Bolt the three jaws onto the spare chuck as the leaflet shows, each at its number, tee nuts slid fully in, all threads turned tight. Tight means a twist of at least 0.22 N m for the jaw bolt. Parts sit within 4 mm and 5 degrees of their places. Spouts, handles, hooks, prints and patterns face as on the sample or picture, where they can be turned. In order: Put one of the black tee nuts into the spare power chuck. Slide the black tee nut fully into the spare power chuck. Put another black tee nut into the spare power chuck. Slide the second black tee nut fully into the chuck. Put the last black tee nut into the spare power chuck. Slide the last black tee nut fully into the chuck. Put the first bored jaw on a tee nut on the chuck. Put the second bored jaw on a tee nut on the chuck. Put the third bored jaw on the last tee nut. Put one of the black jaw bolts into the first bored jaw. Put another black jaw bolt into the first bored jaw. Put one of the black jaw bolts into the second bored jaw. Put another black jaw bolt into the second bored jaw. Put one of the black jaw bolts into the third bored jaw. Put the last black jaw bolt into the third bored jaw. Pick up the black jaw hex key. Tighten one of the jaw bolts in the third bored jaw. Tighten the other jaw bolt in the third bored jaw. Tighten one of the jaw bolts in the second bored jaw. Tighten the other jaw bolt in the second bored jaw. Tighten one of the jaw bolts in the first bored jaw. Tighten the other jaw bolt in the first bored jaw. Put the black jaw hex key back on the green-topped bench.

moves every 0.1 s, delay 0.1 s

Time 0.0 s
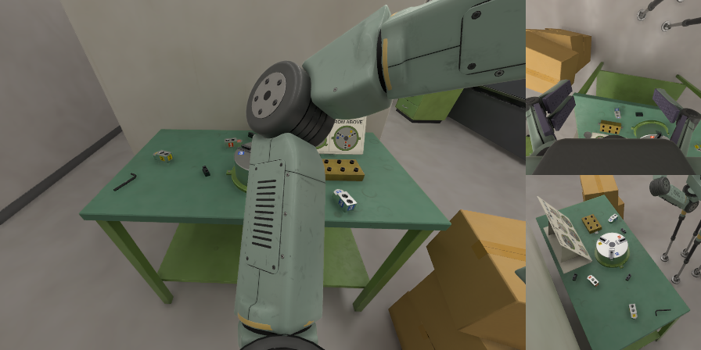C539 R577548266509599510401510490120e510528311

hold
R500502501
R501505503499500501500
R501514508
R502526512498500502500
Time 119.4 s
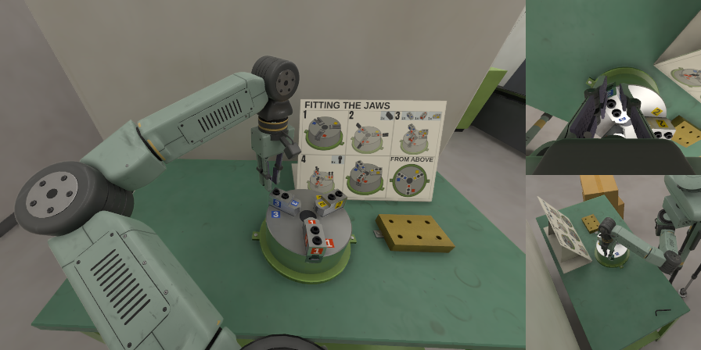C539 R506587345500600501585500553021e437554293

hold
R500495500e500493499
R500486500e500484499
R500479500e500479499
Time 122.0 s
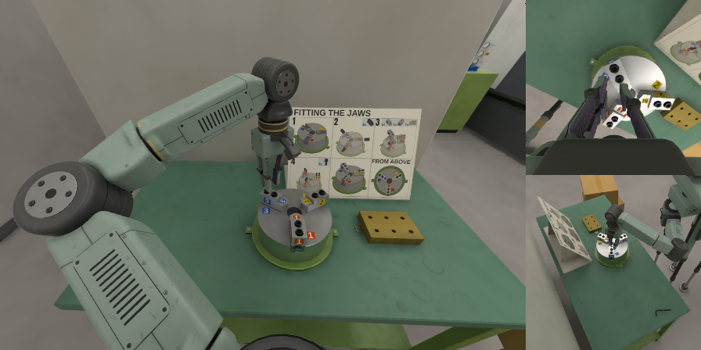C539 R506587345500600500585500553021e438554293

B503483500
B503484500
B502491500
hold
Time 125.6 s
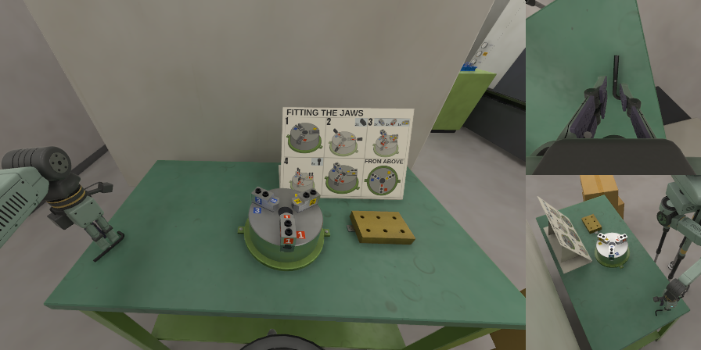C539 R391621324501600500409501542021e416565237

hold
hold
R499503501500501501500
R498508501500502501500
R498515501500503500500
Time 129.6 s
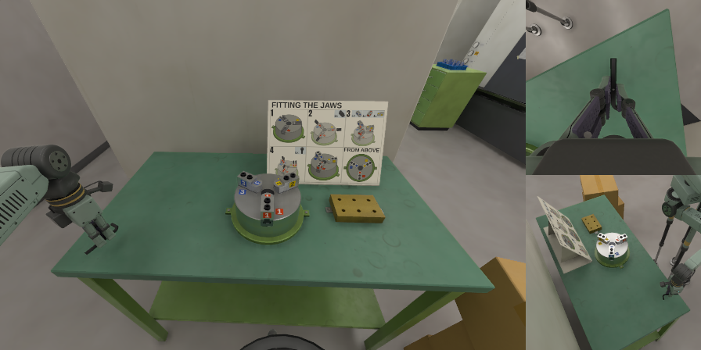C539 R390620324499600500410499545008e416565238

hold
hold
hold
hold
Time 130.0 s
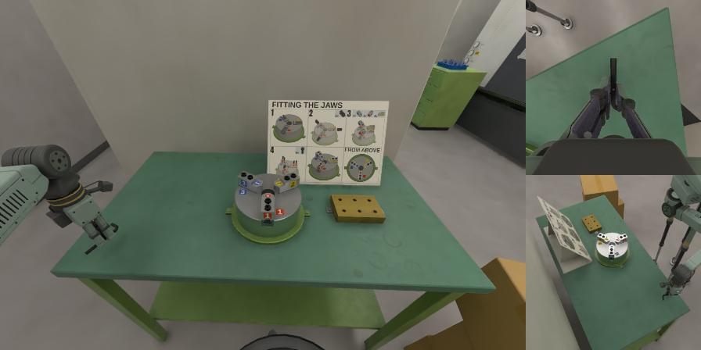C539 R391620324500600500410500545008e416564238

R506494502501498498500
R513487504503496495500
R524477509505492491500
R536469513507488486500
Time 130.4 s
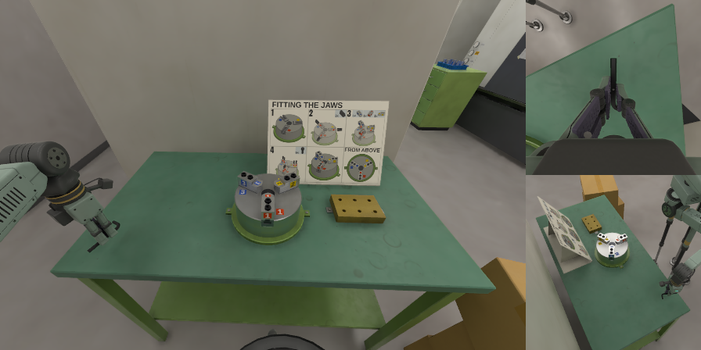C539 R393618325503600502409502542008e416564237

R547464516508484481500
R555463519509481476500
R560465521508481473500
R560470521506482473500
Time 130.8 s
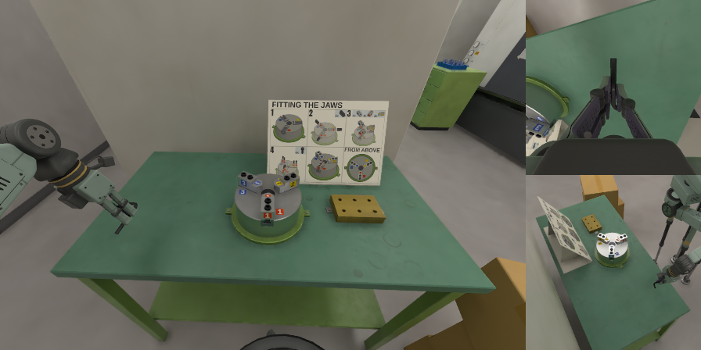C539 R412603332526595517405522522008e416564236

R561475522505482471500
R561480522504483470500
R559486521503485470500
R560490521502486468500e497531496
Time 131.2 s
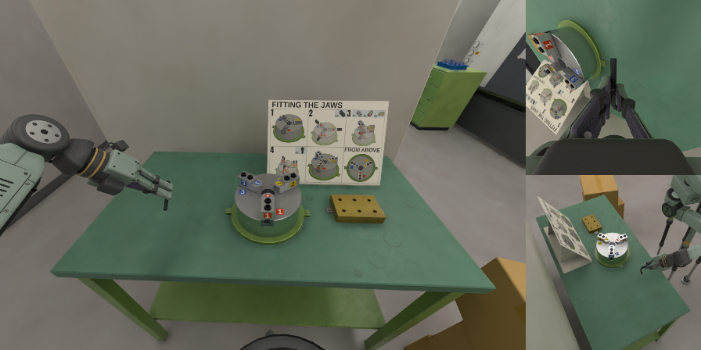C539 R438592341555577534418558501008e415570234

R560493521500487467500
R558496520499489468500
R559498521499490468500
R555499520498492469500
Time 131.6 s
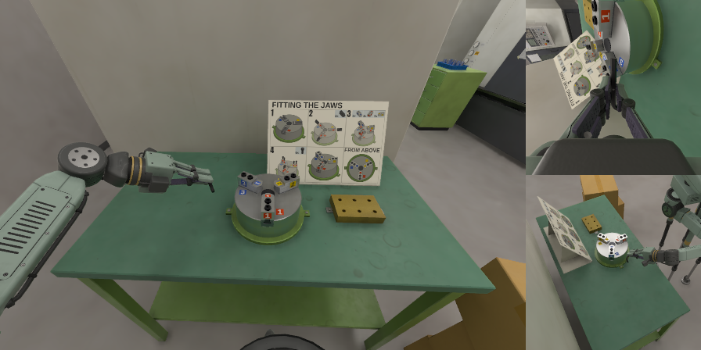C539 R467589351577542548459590488008e414588235

R547499516498495472500
R538499513499497478500
R526499509499498485500
R516500505499499491500
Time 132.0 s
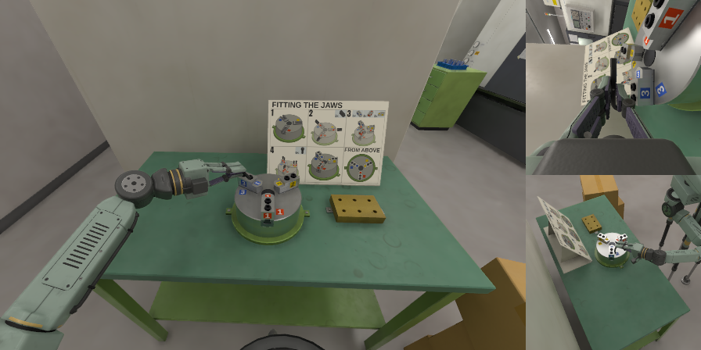C539 R485588358584513552495598483008e416602240

R507500502
R502500501500500499500
hold
hold
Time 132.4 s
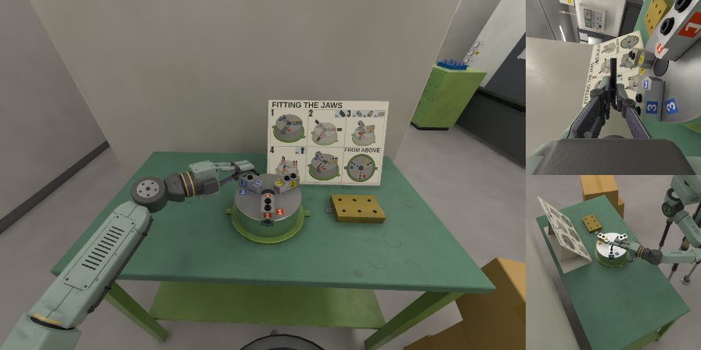C539 R488588358584509553500598483008e416604240

hold
R499503501501499498500
R498506503502499497500
R498506502
R499504501500500499500
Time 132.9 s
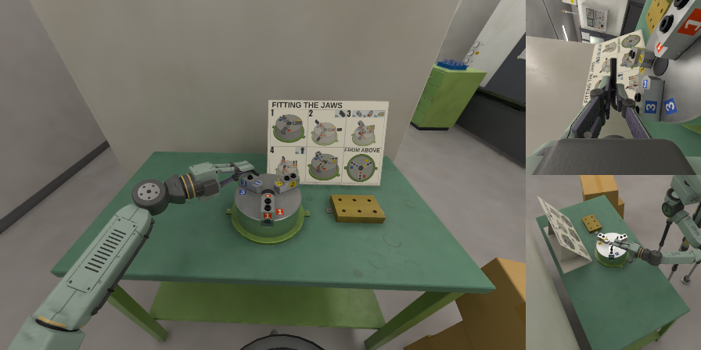C539 R488590359584506554503599484008e417607240

R500503500
R500504500
R500504500
R500503501
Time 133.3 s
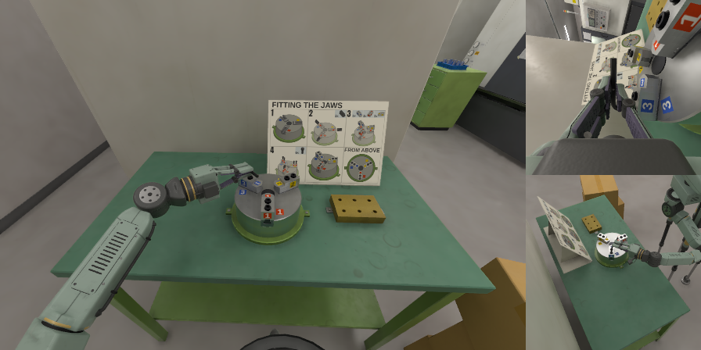C539 R487592359584506554504599484008e418609240

R500503501502500500500
R500503502504500501500
R501505501508496501500
R502506499511495501500
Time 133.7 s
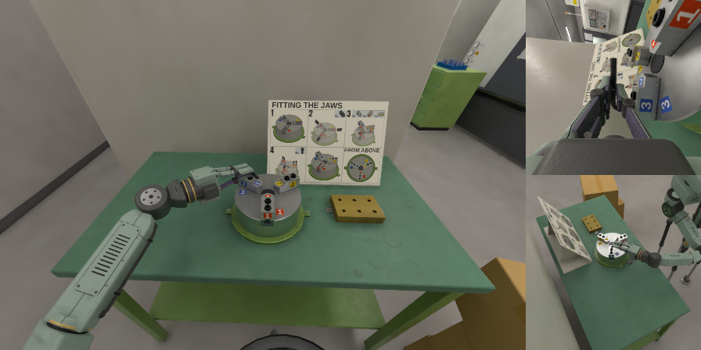C539 R487592360584504554503599488008e418611241

R498504497510503500500
R495502497506512500500
R497501498503507500500
R501500499502497500500
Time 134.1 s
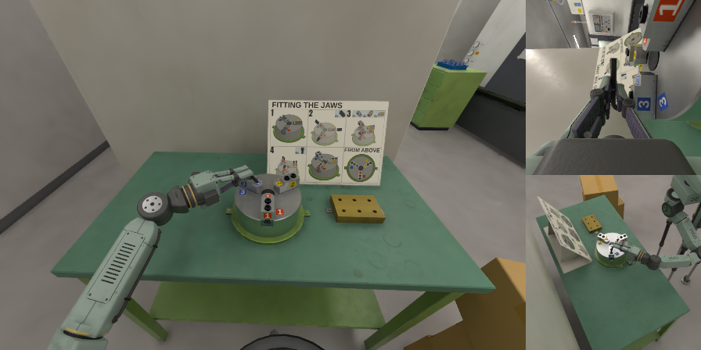C539 R487594358587497549503600501008e422620242

R502500499501494500500
R501500500500497500500
hold
hold
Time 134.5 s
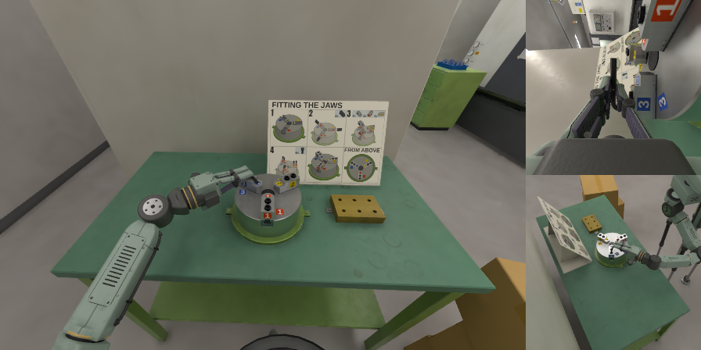C539 R488594358584497554503600502008e422621239

R500501500
R500503500
hold
hold
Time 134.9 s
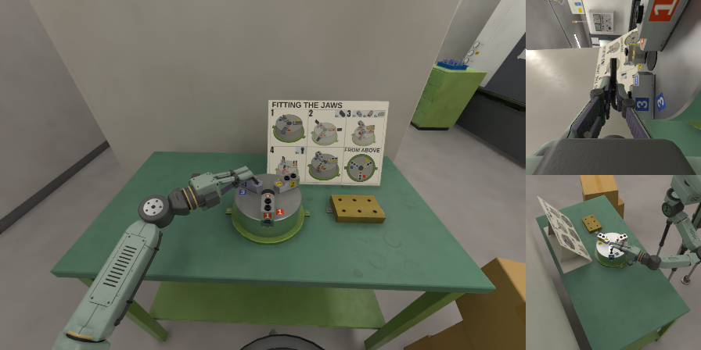C539 R488595358584497554503600502008e422621239

hold
R500500500500500500510
R500500500500500500509
hold
hold
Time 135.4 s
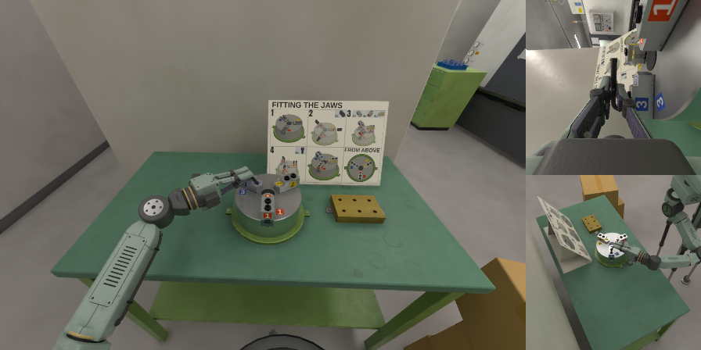C539 R488595358584497554503600502011e422621239

hold
hold
Re501503500
Re506513503
Re511522506
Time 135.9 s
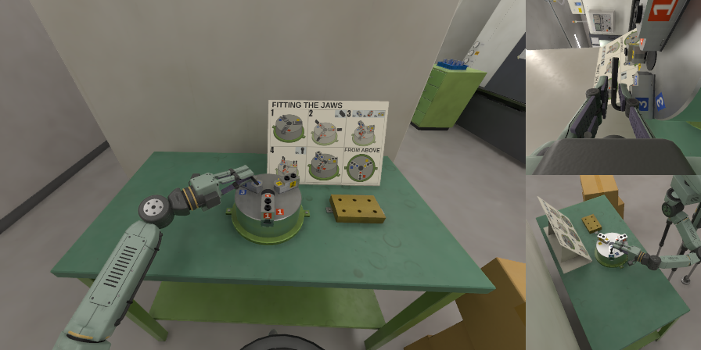C539 R487595358584497554503600502017e423623240

Re513525507
Re513522507
R499500499498500503500e505507504
R498500497496500506500
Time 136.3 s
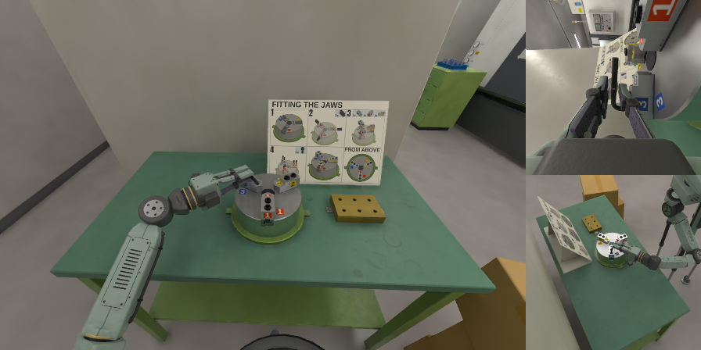C539 R487595358584497554503600502017e427631242

R496498496492500513500
R495496497488500519500
R496492497484500524500
R497491498482500528500
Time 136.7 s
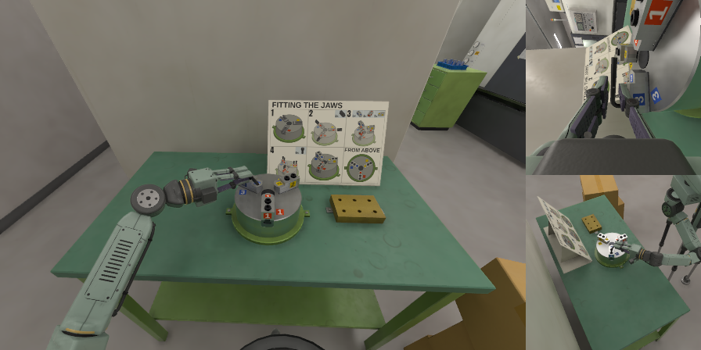C539 R486594357582523552481597487017e417608243

R500491500481500531500
R503491501480500531500
R505492503480500531500
R506493504480500532500
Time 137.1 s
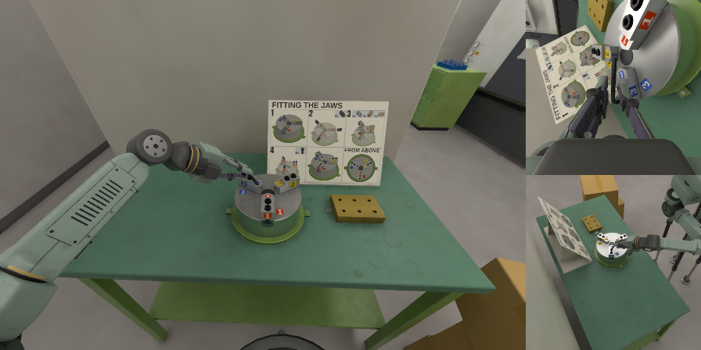C539 R486590357561569538442572462017e417566255

R509495505480500532500e535434555
R512496507481500531500e537462563
R515497509483500527500e537481564
R518498510486500522500e537493560
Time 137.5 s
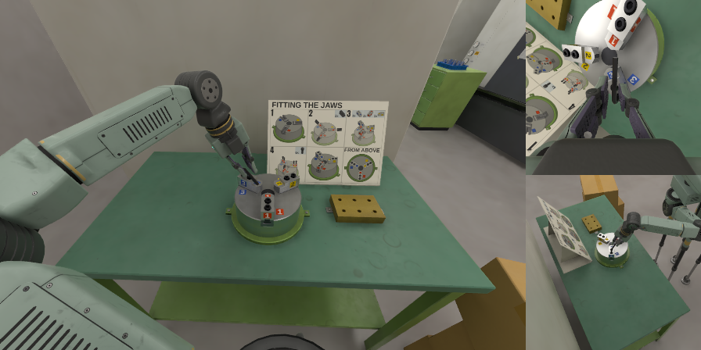C539 R489588359527595517420531449017e428547273

R517501509490500516500e530502547
R515505508494500510500e522503531
R509511505497500505500e511503516
R504515502e502505506
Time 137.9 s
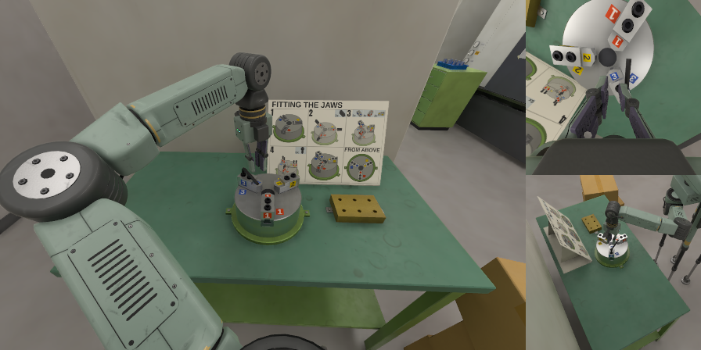C539 R496588363502600501416502446017e441546292

R501515500e497507501
R500512500
R500506500
hold
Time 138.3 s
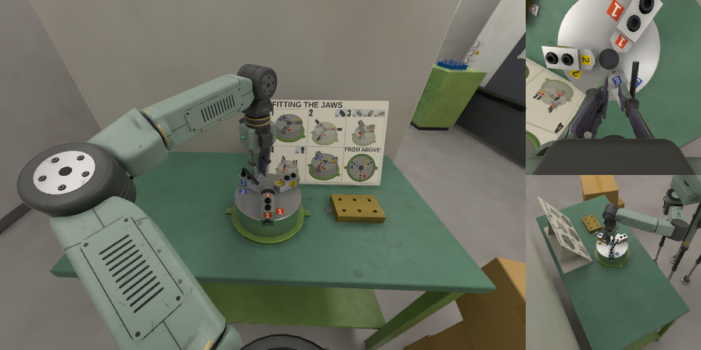C539 R497594363501600500416500446017e441548294

hold
R500500500500499500500
R499501498500498500500
R490500488500497500500
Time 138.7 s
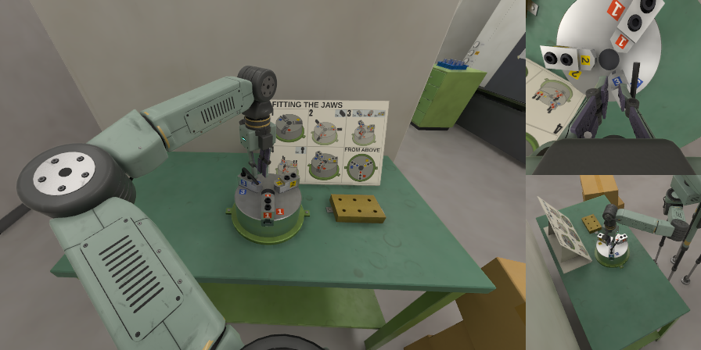C539 R497594363501600500417500445017e441548294

R479500479500497500500
R465499480500497500500
R457500489500497500500
R455500506500496500500
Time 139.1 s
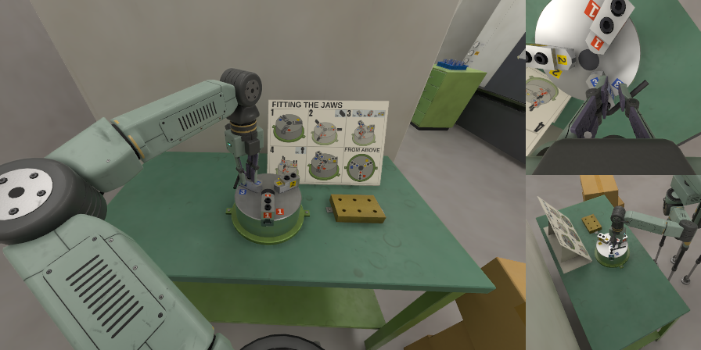C539 R487594356500600501419501442017e435548286

R459500522499496500500
R472501536499496500500
R487501544500497501500
R506500545501497501500
